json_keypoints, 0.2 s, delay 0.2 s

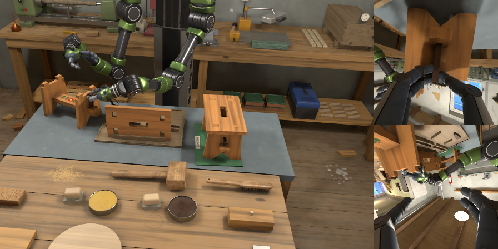R 532 -259 1124, 39 91 -10, -91 40 11, 96, tips 0 -57 145, 12 56 147, -12 57 147. L 690 -157 1034, -21 -88 -42, 97 -22 -2, 5, tips 0 12 143, 12 -11 146, -12 -11 146. Base. Camera 1951 661 1882, -80 -21 -57, -28 96 4
{"right": {"points": [485.4, -368.5, 1135.8, 585.2, -282.0, 1117.7, 479.4, -235.4, 1130.0], "thumb": [0.0, -57.1, 145.4], "index": [11.5, 55.9, 146.8], "middle": [-11.5, 56.6, 146.5]}, "left": {"points": [715.5, -51.2, 1084.2, 702.2, -160.2, 1034.0, 677.4, -154.5, 1034.6], "thumb": [0.0, 11.6, 143.4], "index": [11.5, -11.1, 145.7], "middle": [-11.5, -10.8, 146.0]}, "base": [0.0, 0.0, 0.000]}

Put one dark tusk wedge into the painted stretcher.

{"right": {"points": [486.1, -368.7, 1135.4, 586.2, -282.3, 1117.2, 479.9, -235.5, 1129.6], "thumb": [0.0, -57.4, 145.4], "index": [11.5, 56.2, 146.8], "middle": [-11.5, 56.2, 146.5]}, "left": {"points": [715.5, -51.6, 1078.0, 699.3, -159.7, 1027.6, 679.8, -155.2, 1028.1], "thumb": [0.0, -10.4, 132.4], "index": [11.5, 11.8, 133.8], "middle": [-11.5, 13.2, 133.0]}, "base": [-0.1, 0.0, 0.000]}
